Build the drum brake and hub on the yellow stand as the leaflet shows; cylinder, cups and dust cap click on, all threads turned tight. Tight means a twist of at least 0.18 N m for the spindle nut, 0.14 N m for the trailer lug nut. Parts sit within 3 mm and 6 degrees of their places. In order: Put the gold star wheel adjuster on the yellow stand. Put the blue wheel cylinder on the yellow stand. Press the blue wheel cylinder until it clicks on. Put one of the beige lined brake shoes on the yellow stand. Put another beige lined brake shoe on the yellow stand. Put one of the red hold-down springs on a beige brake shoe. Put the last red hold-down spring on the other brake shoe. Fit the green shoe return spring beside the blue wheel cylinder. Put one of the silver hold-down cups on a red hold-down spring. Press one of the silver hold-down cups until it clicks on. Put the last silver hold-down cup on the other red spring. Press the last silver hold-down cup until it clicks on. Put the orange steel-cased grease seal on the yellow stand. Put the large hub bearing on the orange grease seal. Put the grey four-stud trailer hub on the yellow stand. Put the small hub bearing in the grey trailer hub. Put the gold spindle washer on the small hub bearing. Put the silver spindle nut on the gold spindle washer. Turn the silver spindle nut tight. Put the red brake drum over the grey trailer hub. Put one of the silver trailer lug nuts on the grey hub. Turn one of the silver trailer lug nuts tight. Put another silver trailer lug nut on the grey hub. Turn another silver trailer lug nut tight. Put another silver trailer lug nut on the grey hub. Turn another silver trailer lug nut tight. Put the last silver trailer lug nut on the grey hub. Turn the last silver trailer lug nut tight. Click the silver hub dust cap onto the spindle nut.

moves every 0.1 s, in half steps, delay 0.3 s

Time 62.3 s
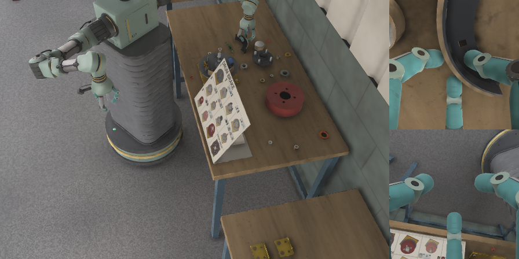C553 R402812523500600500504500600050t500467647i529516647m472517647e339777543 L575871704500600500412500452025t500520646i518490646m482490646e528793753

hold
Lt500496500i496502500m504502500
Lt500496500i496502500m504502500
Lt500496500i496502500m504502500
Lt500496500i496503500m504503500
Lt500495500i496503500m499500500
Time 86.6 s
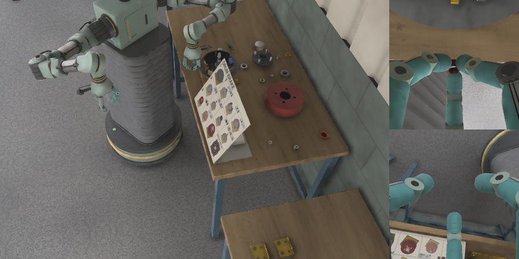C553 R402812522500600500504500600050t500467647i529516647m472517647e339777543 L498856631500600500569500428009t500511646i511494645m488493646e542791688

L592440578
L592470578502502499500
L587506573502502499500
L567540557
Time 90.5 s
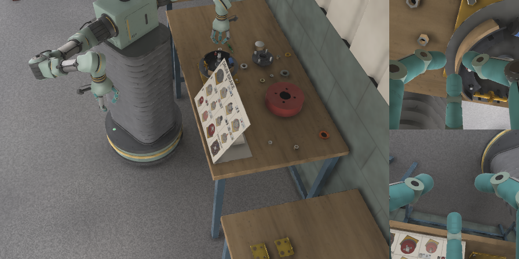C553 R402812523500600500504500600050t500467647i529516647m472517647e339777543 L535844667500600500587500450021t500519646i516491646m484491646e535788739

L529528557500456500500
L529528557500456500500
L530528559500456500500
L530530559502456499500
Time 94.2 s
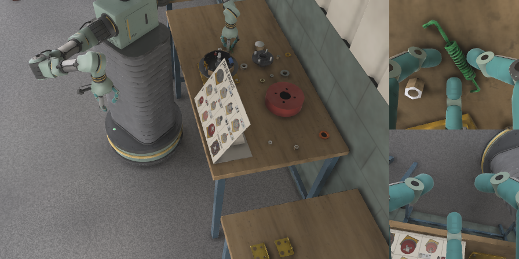C553 R402812523500600500504500600050t500467647i529516647m472517647e339777543 L549876691500600500594500533030t500523647i520488646m480488646e527798755

Lt500495500i497502500m504503500
Lt500500499i496502500m504503500
Lt500500499i496503500m504503500
Li496503500m505504499
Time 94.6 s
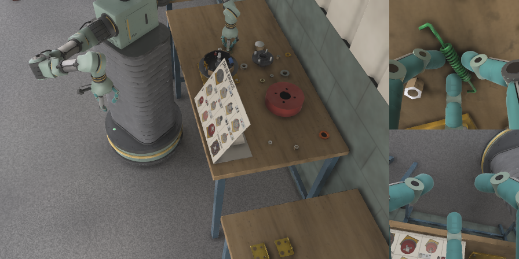C553 R402812523500600500504500600050t500467647i529516647m472517647e339777543 L549876691500600500594500533020t500517647i516490646m485491647e527798755

L499500503i496503500m505504500
Lt500499500i495503500m505504500
Li495504500m505504500
Li495504499m506504499
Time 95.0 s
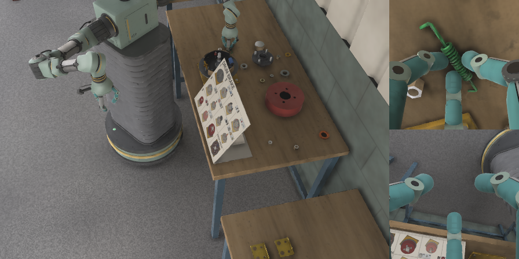C553 R402812523500600500504500600050t500467647i529516647m472517647e339777543 L549876691500600500594500533015t500518647i512492647m489493647e527798755

Li494504499
Lt500494498i496503497m505504497
Lt500491496i492505494m509506494
Lt500488495i489507492m512508492
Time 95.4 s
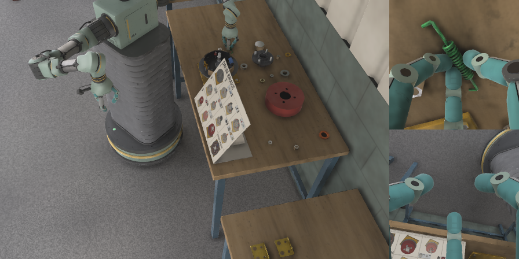C553 R402812523500600500504500600050t500467647i529516647m472517647e339777543 L549876691500600500594500533009t500520648i508495647m493495648e527798755

Lm511508492
L499496503
L499490503
L498478501
L498466501
L498456501
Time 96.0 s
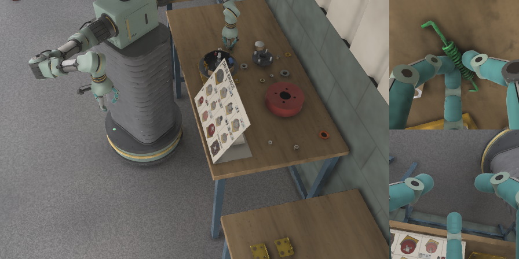C553 R402812523500600500504500600050t500467647i529516647m472517647e339777543 L549876691500600500594500533006t500518647i506495646m495495647e526798756

L498450501
L498456501
hold
hold
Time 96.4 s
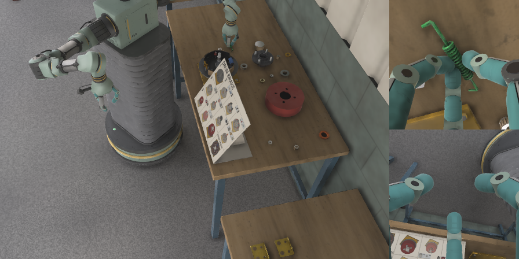C553 R402812523500600500504500600050t500467647i529516647m472517647e339777543 L549870691500600500594500533006t500518647i506495646m495495646e526797757

hold
hold
L495472482502502492500
L491444462507504483500
L486416437510506472500
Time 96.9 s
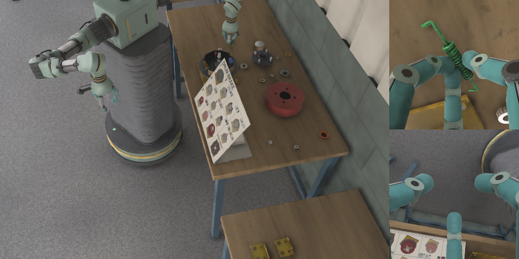C553 R402812523500600500504500600050t500467647i529516647m472517647e339777543 L549867691500600500594500533006t500518647i506495646m495495646e525797757

L483406423511506467500
L482402412511506465500e550450407
L481404406510506463500
L478412400511506462500
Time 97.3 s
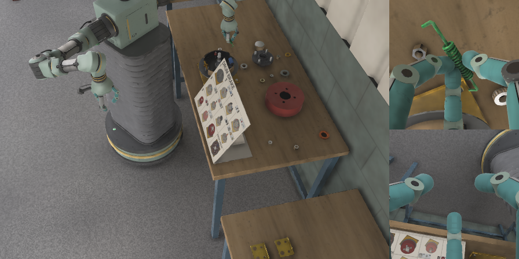C553 R402812523500600500504500600050t500467647i529516647m472517647e339777543 L548855683514599505594486530006t500518647i506495646m495495646e530794750

L477420394511508462500
L477432390510508463500
L477444385510508463500
L478472383510506463500e500432323
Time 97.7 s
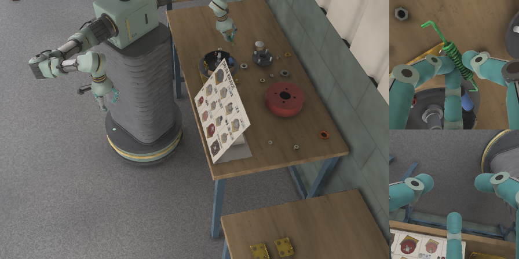C553 R402812523500600500504500600050t500467647i529516647m472517647e339777543 L546841668533594509590466526006t500518647i506495646m495495646e537786735

L478504387509506466500e487440325
L483552418505504475500e489484363
L490590456e499532410
L497602486500502496500e506552449
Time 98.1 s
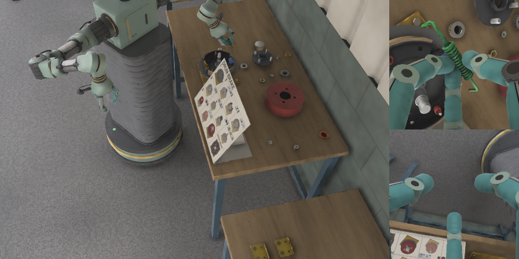C553 R402812523500600500504500600050t500467647i529516647m472517647e339777543 L542833648553584513582445519006t500518647i506495646m495495646e540774707

L500590500e506546469
L500556504
hold
hold
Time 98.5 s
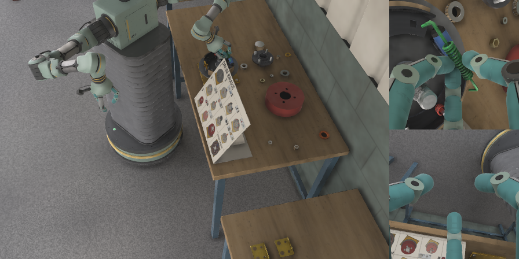C553 R402812522500600500504500600050t500467647i529516647m472517647e338777543 L541847639560579514577438517006t500518647i506495646m495495646e539774688

hold
L499498503
hold
hold
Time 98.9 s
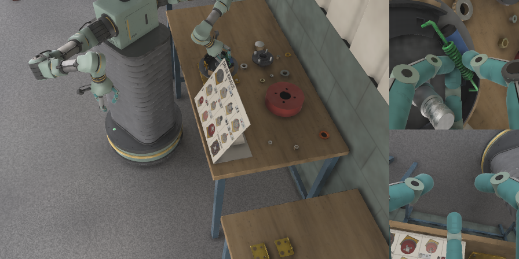C553 R402812523500600500504500600050t500467647i529516647m472517647e338777543 L541853639560579513577438517006t500518647i506495646m495495646e540778686

hold
L500498504
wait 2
L507504505
L515512508500498500500
L513520507
L505522504
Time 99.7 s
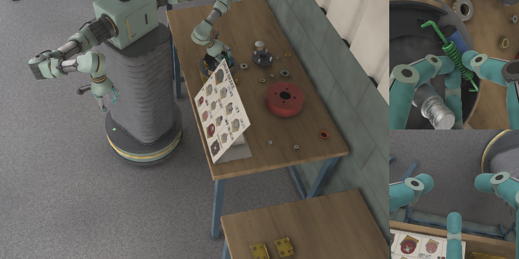C553 R402812523500600500504500600050t500467647i529516647m472517647e338777543 L541853639560579513577438517006t500518647i506495646m495495646e540778686

L494524501
L488522499
L491516500
hold
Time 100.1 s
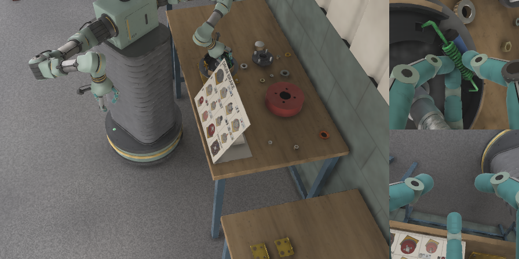C553 R402812523500600500504500600050t500467647i529516647m472517647e338777543 L543856640560579514577438517006t500518647i506495646m495495646e540780687

L497502504
hold
hold
Lt500490496i492506495m508506494
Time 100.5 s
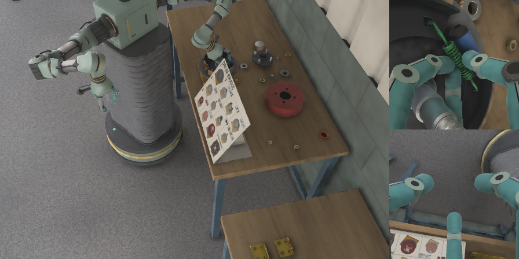C553 R402812523500600500504500600050t500467647i529516647m472517647e338777543 L541859640560578514577438517006t500518647i506495646m495495646e540782685

Lt500496497i500501497m500501497
Lt500501499i510496500m490496500
Lt500503500i513494501m487494501
Lt500503500i513494502m487494502
Lt500504500i507496501m493496501
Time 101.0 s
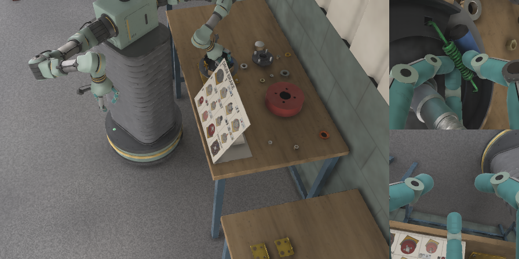C553 R402812523500600500504500600050t500467647i529516647m472517647e339777543 L541859640560579514577438517008t500519647i507495645m493495645e540782685

Li502499500m498499500
L501498502
L498494501t500500501
L493488499t500499500
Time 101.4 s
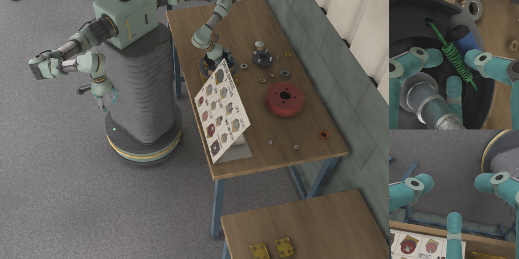C553 R402812523500600500504500600050t500467647i529516647m472517647e339777543 L541859640560579514577438517029t500522646i520489647m481489647e540782685

L486472499t500499500
L481454499
L484430500501502502500
L491408500499504503500
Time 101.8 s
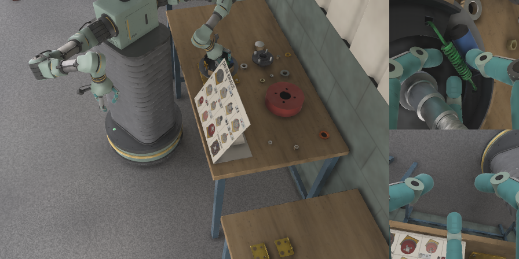C553 R402812523500600500504500600050t500467647i529516647m472517647e338777543 L540857639560579514577438517029t500522647i520489646m481489647e540781685

L494398506499518512500
L493402513496538522500
L482424526497556533500
L467452540499564537500
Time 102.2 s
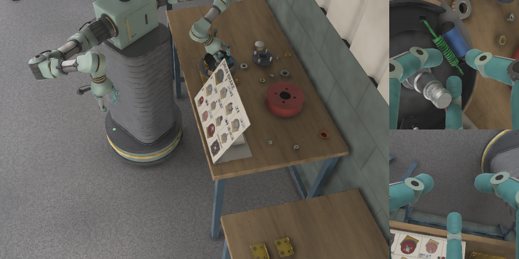C553 R402812522500600500504500600050t500467647i529516647m472517647e338777543 L538846639559579513578439516029t500522647i520489646m481489647e539775686

L454476550503568539500
L446494552507568537500
L443504554511568537500
L442510552515568535500
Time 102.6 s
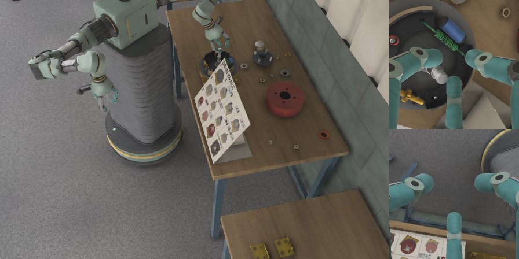C553 R402812523500600500504500600050t500467647i529516647m472517647e338777543 L534834643545589496589455489028t500522647i520489646m481489647e539769705

L445520550519568535500
L453534544523568533500e498518530
L465556532522562529500e504522503
L480576518519550522500e509528484
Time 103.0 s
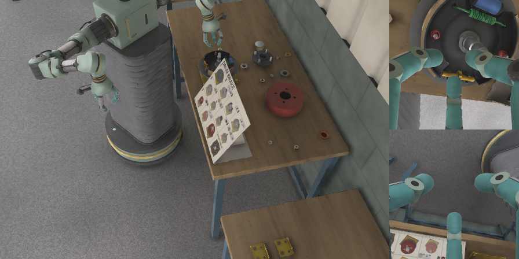C553 R402812523500600500504500600050t500467647i529516647m472517647e339777543 L524835651521597489584476451028t500522647i520489646m481489647e538774722

L490586507515536515500
L497582504
L497562506
L493534513
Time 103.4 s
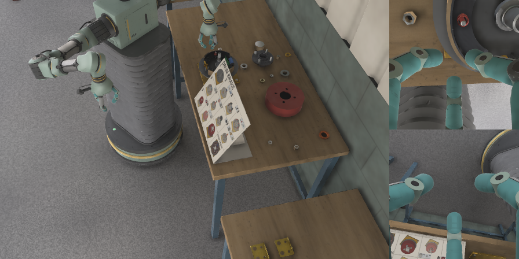C553 R402812523500600500504500600050t500467647i529516647m472517647e339777543 L518848656501600498562498422028t500522647i520489646m481489647e539779724

L491512514
L492500511
L500498500
L510498485
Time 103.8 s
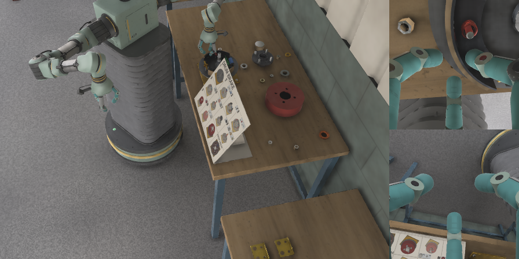C553 R402812523500600500504500600050t500467647i529516647m472517647e339777543 L517856657500600500560500420028t500522647i520489646m481489647e540783723

L515498481
hold
L504498498
L494498510
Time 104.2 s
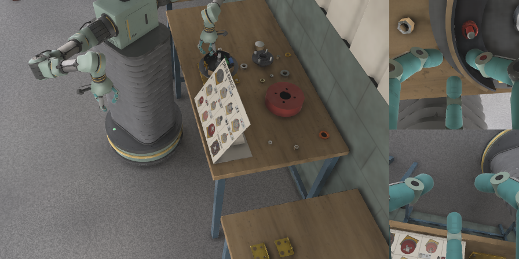C553 R402812523500600500504500600050t500467647i529516647m472517647e339777543 L518856657500600500560500420029t500523647i520489646m481489647e540783723

L491498514
hold
hold
hold
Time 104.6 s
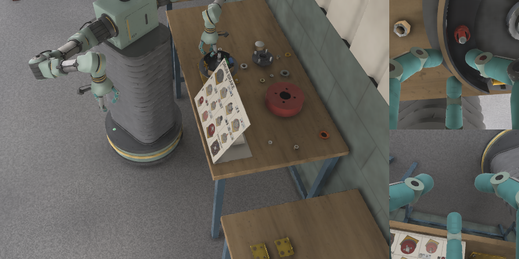C553 R402812523500600500504500600050t500467647i529516647m472517647e339777543 L518856656500600500560500420029t500522647i520489646m481489647e540783722

hold
L498488501
L498476501
L499462503
L499450503
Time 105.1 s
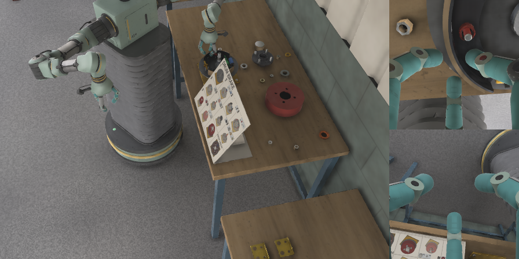C553 R402812523500600500504500600050t500467647i529516647m472517647e339777543 L518856657500600500560500420029t500522647i520489646m481489647e540783722

L499434503
L499422503
L499422503
L499432503
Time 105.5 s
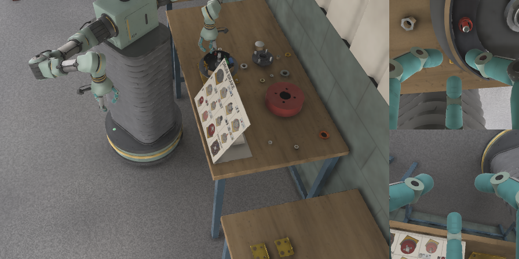C553 R402812523500600500504500600050t500467647i529516647m472517647e339777543 L518848657500600500560500420029t500522647i520489646m481489647e539780723

L498454501
hold
hold
hold
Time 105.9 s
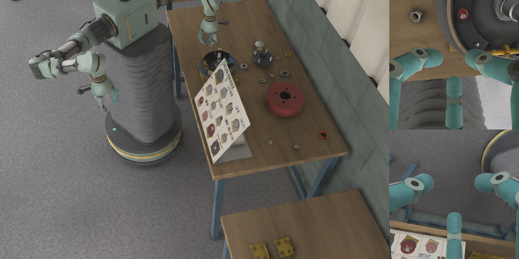C553 R402812523500600500504500600050t500467647i529516647m472517647e339777543 L518837657500600500560500420029t500522647i520489646m481489647e538774724

hold
Lt500503501i502499501m497499501
L499498503t500517505i514491505m485491505
Lt500535505i533481505m467481505
Lt500549500i544475500m456475500
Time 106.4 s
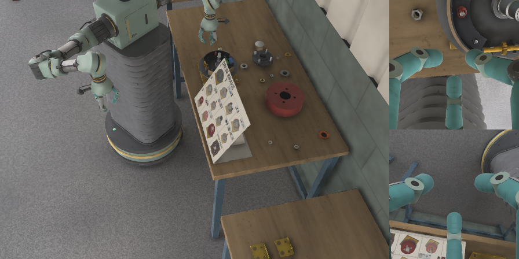C553 R402812523500600500504500600050t500467647i529516647m472517647e339777543 L518836657500600500560500420029t500523647i520489647m481489647e538774724

Lt500538496i537479495m463479495
Lt500524494
hold
hold
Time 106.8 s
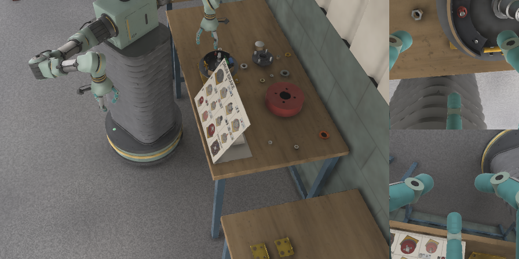C553 R402812523500600500504500600050t500467647i529516647m472517647e339777543 L518836657500600500560500420115t500566651i557468652m443468652e538774724

hold
L522490486500518500500t500490501i495503500m505503500e500486487
L545484466500538500500t500485500i490506500m510506500
L571484446500558500500t500488500i490505500
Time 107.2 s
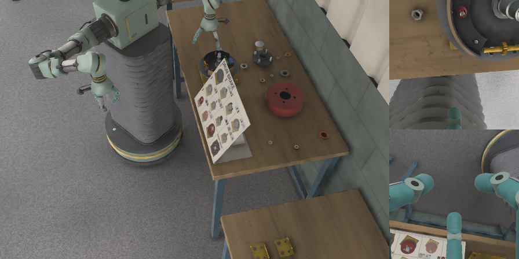C553 R402812523500600500504500600050t500467647i529516647m472517647e339777543 L518836657500600500560500420142t500582647i570459647m429459647e538774724

L583492435500570500500t500493499i491505499m508504499
L592496430500576500500t500496499i491505499m509505499
L594498429499578498500t500496500i491506500m509505500
L594498429499578498500t500495500i490506500m510506500
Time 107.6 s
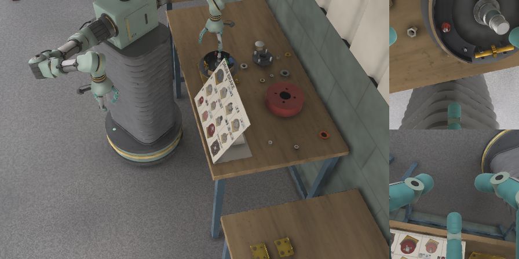C553 R402812523500600500504500600050t500467647i529516647m472517647e339777543 L526834650499600500540500408122t500567647i560465647m439465647e538771721

L594502429499578498500t500493500i489506500m510506500
L592512430499578498500t500492500i490506500m510506500
L588526432499578498500t500492500i490506497m510506499
L584544437499578498500t500492500i490506493m510506495
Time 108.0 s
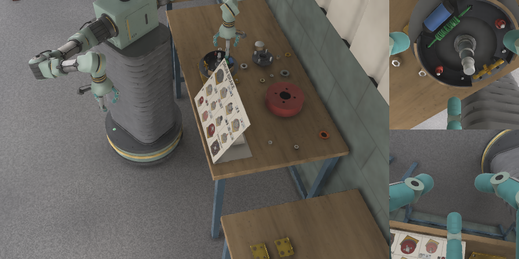C553 R402812523500600500504500600050t500467647i529516647m472517647e339777543 L542834637499600501495501400100t500561647i548472647m451472647e539769709

L578556442497576499500t500492500i489506489m510506491
L566558451497568499500t500492499i489506489m511506487
L553550463499556498500t500488493i490506493m510506491
L532530478499536498500t500488490i491505497m510505495
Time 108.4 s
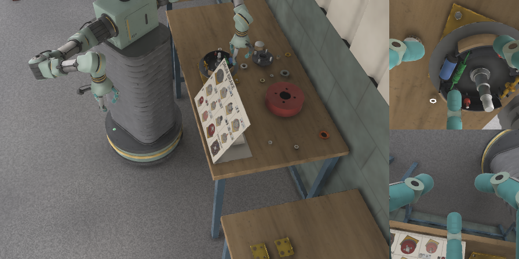C553 R402812523500600500504500600050t500467647i529516647m472517647e338777543 L557839625499600501451500413072t500551647i535480642m464479644e539771694

Lt500487488i495503499m508504498
Lt500489492i496502499m505503499
Lt500492496i498501500
L499498503t500494499
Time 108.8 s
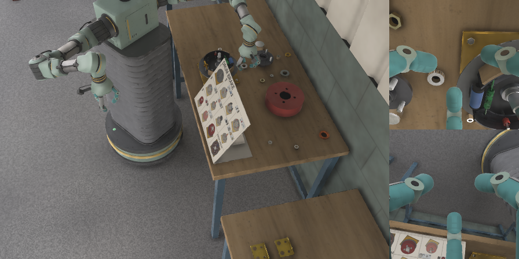C553 R402812522500600500504500600050t500467647i529516647m472517647e338777543 L566847619499600501427500431043t500536638i523487633m477486633e539777683

Lt500496500
Lt500505502i496503498m504502498 B502499500
Lt500498500i499500500m500500501 B507496500
Li501499500 B514491500
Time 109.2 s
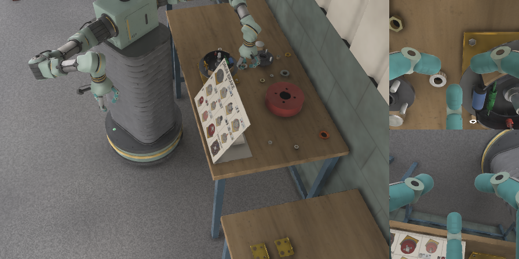C553 R402812523500600500504500600050t500467647i529516647m472517647e338777543 L566848618500600500427500432032t500525632i520488633m480489632e539777683

Li502499501m498499501 B521486500
B528481500
B535477500
B541473501
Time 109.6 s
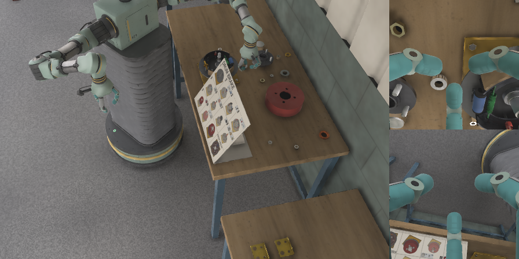C553 R404812517500600499504501600050t500467647i529516647m472517647e340777537 L568847613500600500427500432030t500523633i519489632m480489633e540778676

B545470501
B549468500
B552466500
B554464500
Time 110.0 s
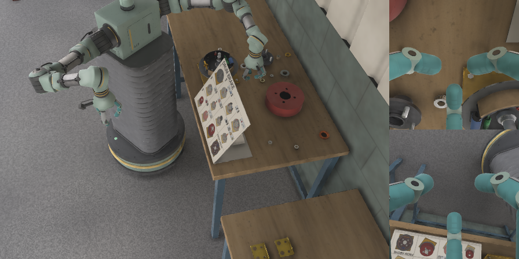C553 R409812497500600500504500600050t500467647i529516647m472517647e346777517 L573848593500600500427500432030t500523633i520489633m480488633e545778657

B555464500
B554464500
B553465501
L498496505 B551466501
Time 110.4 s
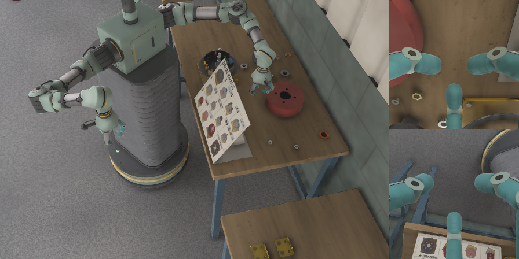C553 R416812470500600500504500600050t500467647i529516647m472517647e352777490 L580848566500600500427500432030t500523633i520489633m480488633e552777630

B548468500
B544471500
B539475500
B533479500
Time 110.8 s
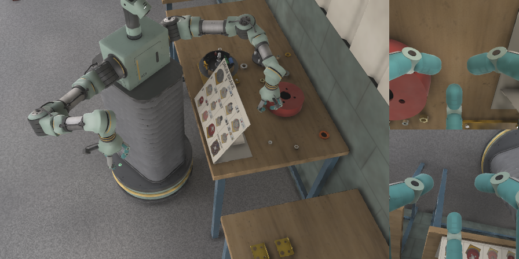C553 R422812444500600500504500600050t500467647i529516647m472517647e359777464 L586848540500600501427500432030t500523633i520489633m480488633e559777605

B526483500
B519487500
B512492500
hold
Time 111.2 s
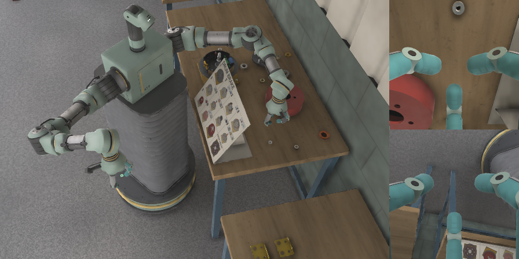C553 R427813428500600500504500600050t500467647i529516647m472517647e362777451 L591848525500600501427500432030t500523633i520489633m480488633e563777592

hold
hold
L496530497 B500500500
L492562486500502500500
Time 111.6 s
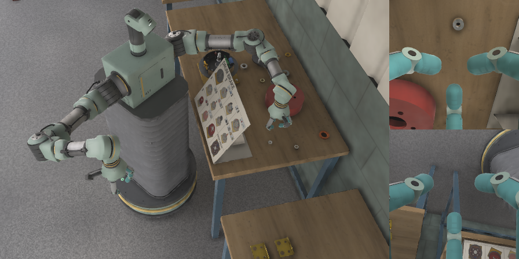C553 R428812423500600500504500600050t500467647i529516647m472517647e364777444 L592848520500600501427500432030t500523633i520489633m480488633e564777585

L492584481
L492578484
L494552494
hold
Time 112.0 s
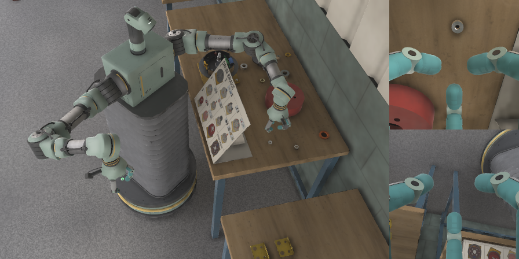C553 R428812424500600500504500600050t500467647i529516647m472517647e364777444 L591854519500600500426500432030t500523633i520489633m480488633e564780584

L497504504
hold
hold
hold
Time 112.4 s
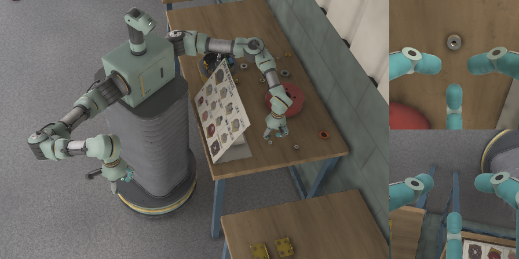C553 R428812424500600500504500600050t500467647i529516647m472517647e364777444 L590862517500600500426500432030t500523633i520489633m480488633e565786581

hold
L501520502
L500544500
L500568500
